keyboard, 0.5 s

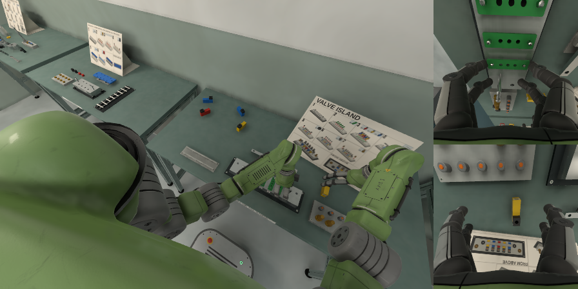R 534 665 229, 0 100 0, -86 0 52, 126, tips 18 -74 147, 18 74 147, -18 74 147, -18 -74 147. L 306 710 247, 25 95 -18, 52 2 85, 67, tips 18 45 147, 18 -38 147, -18 -32 146, -18 31 147. Base. Camera 765, 0 82 57, 100 0 0

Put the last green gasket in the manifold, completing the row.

L> f1 z9 thumb 0 7 0 index 0 -9 0 middle 0 -6 0 ring 0 6 0
